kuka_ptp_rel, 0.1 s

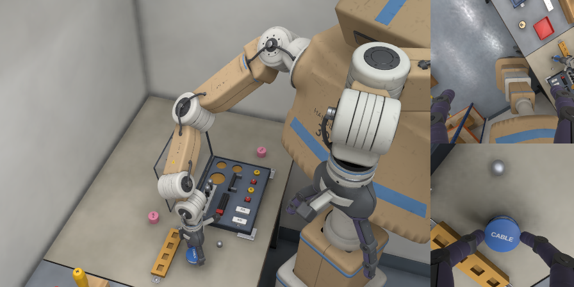R joints 39 34 -74 73 -60 -34 38, 321 -289 37, 0 0 -100, 25 97 0, 47, tips 0 -32 146, 0 32 146. L joints 160 -8 -146 70 -62 84 -118, 378 143 666, 2 0 -100, 0 -100 0, 126, tips 0 75 146, 0 -74 147. Torso joints 712. Base. Camera 766 337 1275, -46 -53 -71, -75 66 -1

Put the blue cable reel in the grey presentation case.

R: PTP_REL {A1 -1.05, A2 3.29, A3 0.91, A4 7.01, A5 -2.72, A6 -1.31, A7 4.18}
R: GRIP(32.2)
